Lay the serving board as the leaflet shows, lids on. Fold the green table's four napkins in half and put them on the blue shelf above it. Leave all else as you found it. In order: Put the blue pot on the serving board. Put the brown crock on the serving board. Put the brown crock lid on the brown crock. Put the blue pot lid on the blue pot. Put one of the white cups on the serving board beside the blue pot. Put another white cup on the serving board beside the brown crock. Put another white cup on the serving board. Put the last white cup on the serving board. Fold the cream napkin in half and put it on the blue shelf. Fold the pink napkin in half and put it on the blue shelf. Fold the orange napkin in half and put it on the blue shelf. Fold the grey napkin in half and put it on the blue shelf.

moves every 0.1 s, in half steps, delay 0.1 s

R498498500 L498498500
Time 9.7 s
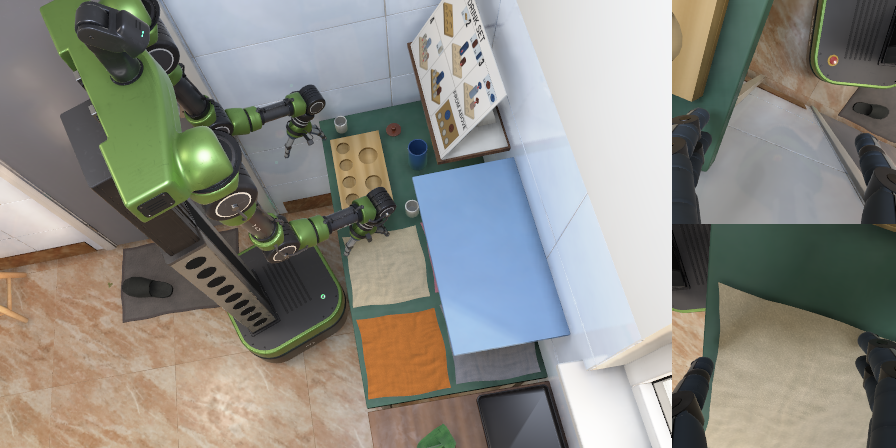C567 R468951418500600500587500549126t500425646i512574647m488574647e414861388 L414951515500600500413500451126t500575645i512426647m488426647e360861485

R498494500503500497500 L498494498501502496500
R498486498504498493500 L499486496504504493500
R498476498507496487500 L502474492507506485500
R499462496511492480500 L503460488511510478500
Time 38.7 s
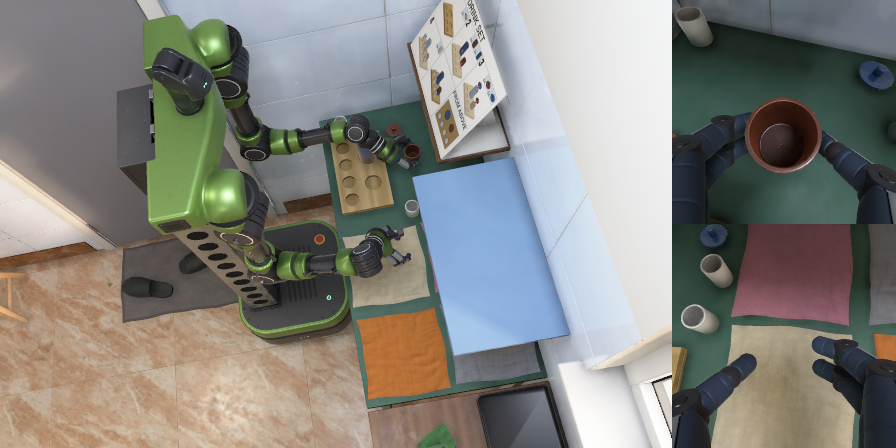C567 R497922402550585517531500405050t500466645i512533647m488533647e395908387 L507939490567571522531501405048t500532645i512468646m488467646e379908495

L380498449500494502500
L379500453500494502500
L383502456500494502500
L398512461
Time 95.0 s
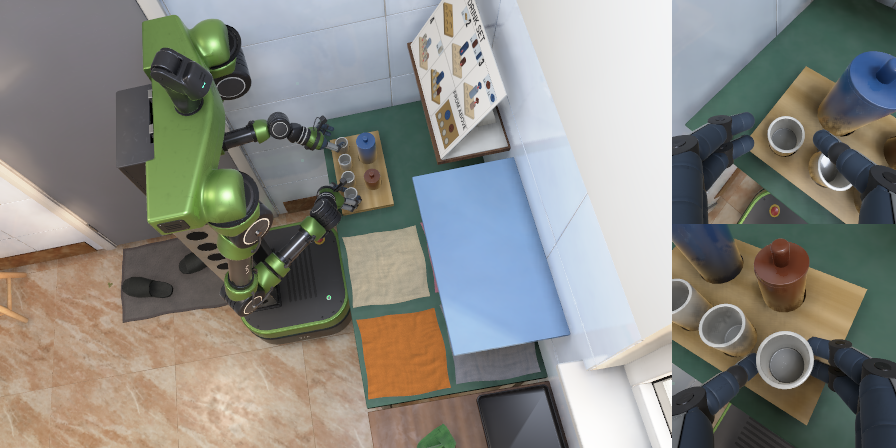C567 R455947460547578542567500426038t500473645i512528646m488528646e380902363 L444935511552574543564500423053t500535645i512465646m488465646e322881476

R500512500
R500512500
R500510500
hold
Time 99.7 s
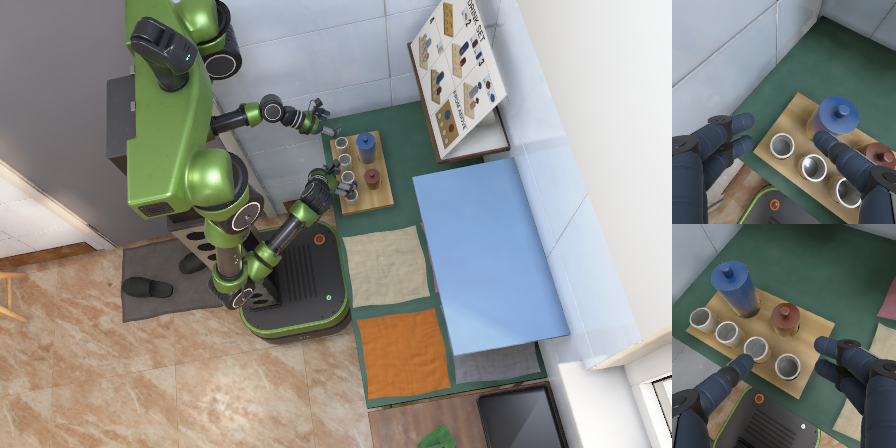C567 R454913459547578542567500426054t500464646i512535646m488535646e379879362 L444910511552574543564500423053t500535645i512465646m488465646e322859476

R500442500e500442500 L500442500e500442500
R500444500e500442500 L500444500e500442500
R500452500e500442500 L500452500e502444500
R500464500e500450500 L500464500e502454500
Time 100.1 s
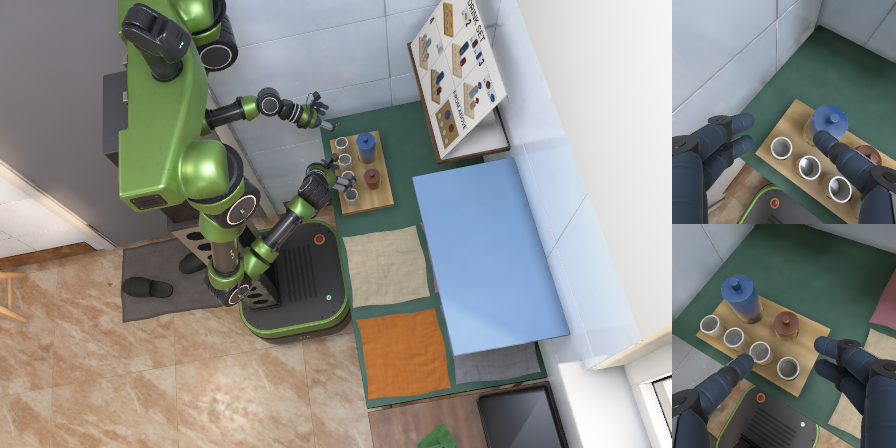C567 R454904459547578542567500426054t500464646i512535646m488535646e379871362 L444901511552574543564500423053t500535645i512465646m488465646e322850476

hold
R500492500
hold
hold
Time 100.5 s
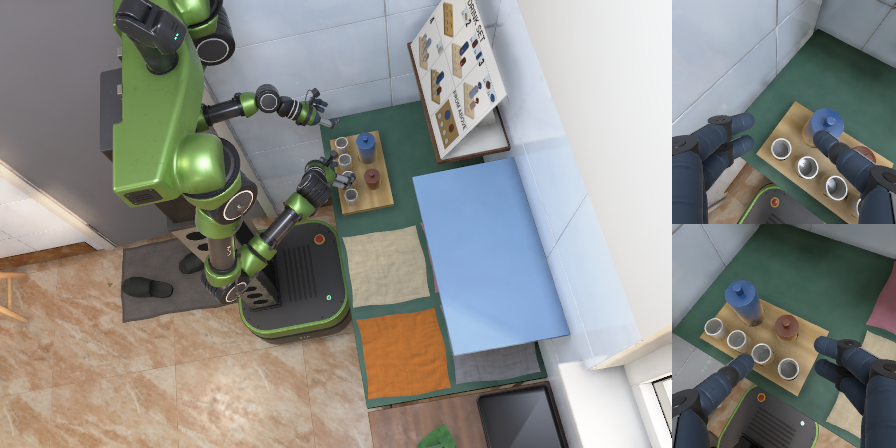C567 R454901459547578542567500426054t500464646i512535646m488535646e379864362 L444898511552574543564500423053t500535645i512465646m488465646e322844476

hold
B501495500
B502484500
B504470501
B505457501
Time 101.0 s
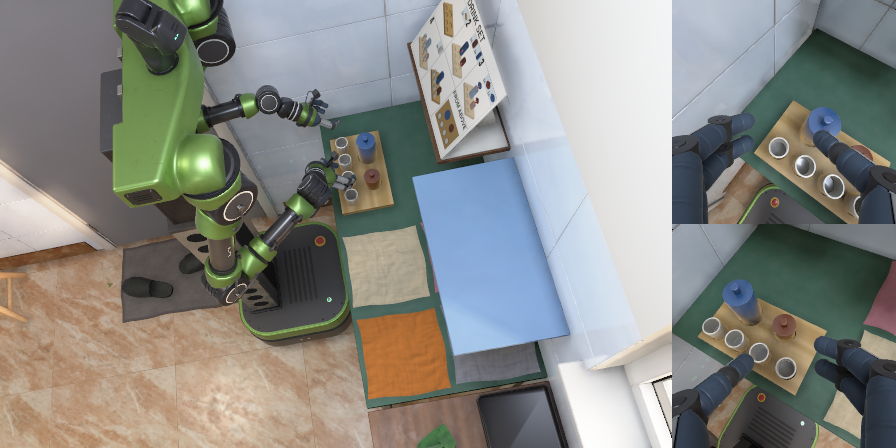C567 R455901457547578541567499426054t500464646i512535646m488535646e380864360 L445898508552574542564499423053t500535645i512465646m488465646e323844474

B506447501
B507440500
B508437501
B508438501
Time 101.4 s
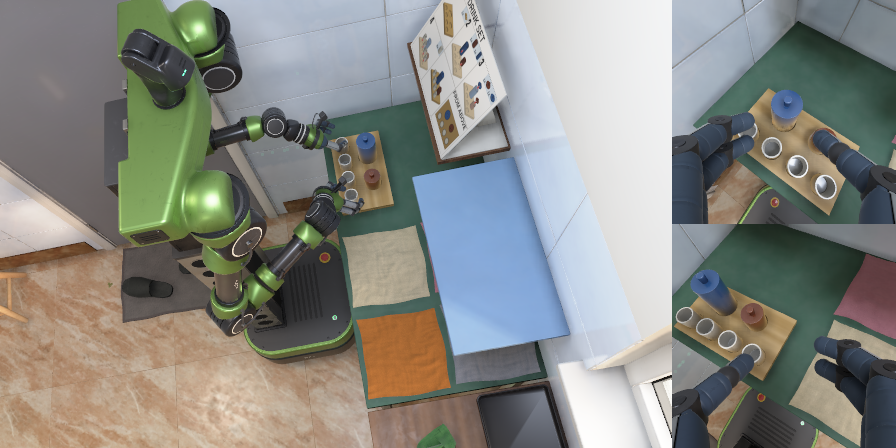C567 R461901434547578542567500426054t500464646i512535646m488535646e385864340 L451897486552574543564500423053t500535645i512465646m488465646e328844455

B507441501
B506448501
B505457501
B504468501
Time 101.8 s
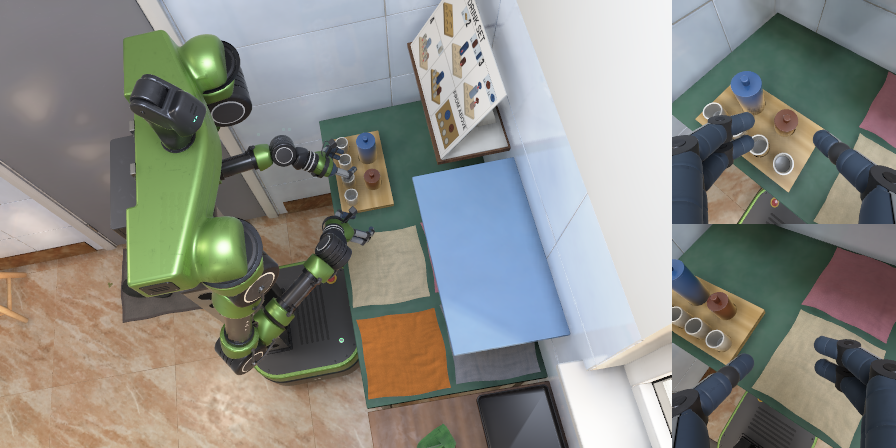C567 R468901411546578542568500426054t500464646i512535646m488535646e393864317 L458897463552574543564500423053t500535645i512465646m488465646e335844430

B503481500
hold
L498502508
hold
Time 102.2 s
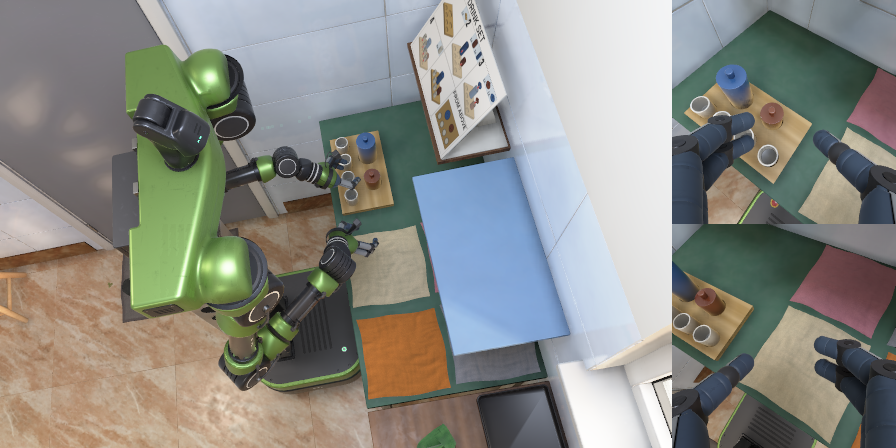C567 R470901404546578542568500426054t500464646i512535646m488535646e396865308 L460897456552574544564500423053t500535645i512465646m488465646e338844421

hold
hold
hold
hold
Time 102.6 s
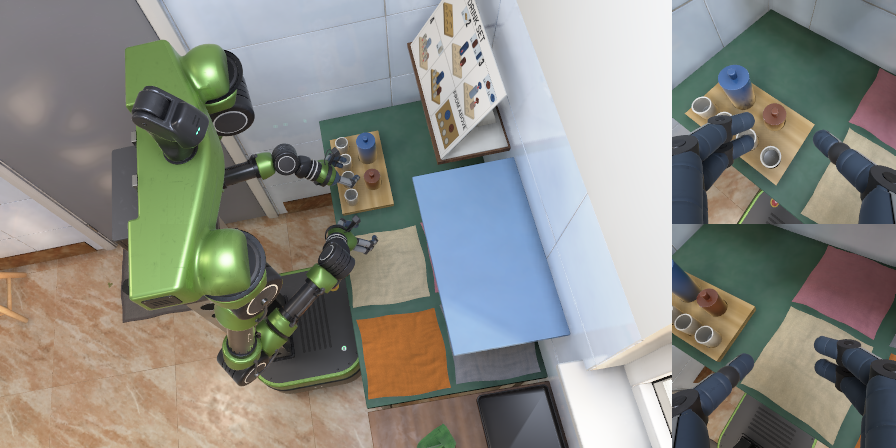C567 R470901406546578542568500426054t500464646i512535646m488535646e395864308 L459898458552574543564500423053t500535645i512465646m488465646e338844422

hold
hold
hold
R509500496499500494500 L503500503504504499500
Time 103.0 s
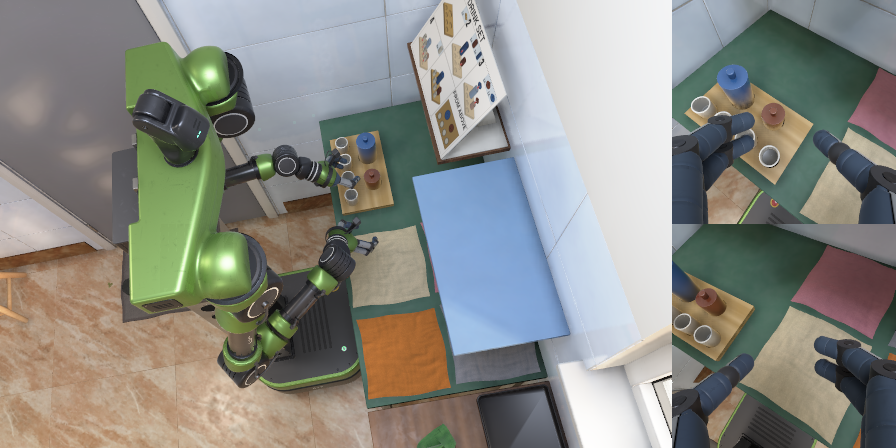C567 R470901405546578542568500426054t500464646i512535646m488535646e395864308 L460898457552574543564500423053t500535645i512465646m488465646e338844422

R521502488497500487500 L507502504510508500500
R538502478495498478500 L515502505520516500500
R552502470492498472500 L521504509528522502500
R563502465489496465500 L526504510534528502500
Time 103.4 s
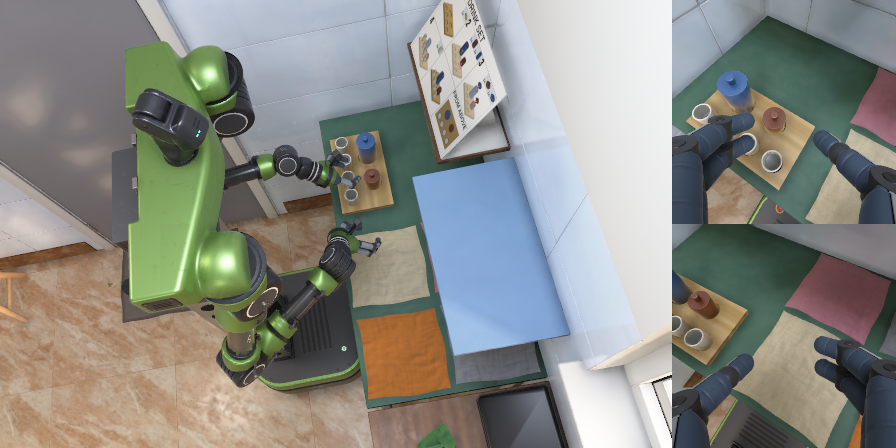C567 R473901404551575541568494427054t500464646i512535646m488535646e395864308 L461898458554571545560505420053t500535645i512465646m488465646e338844423

R568502460487496458500 L530504511539530500500
R569502456485494456500 L533504509541534501500
R566500451483494455500 L534502505541534501500
R562500450481492457500 L536502502541536501500
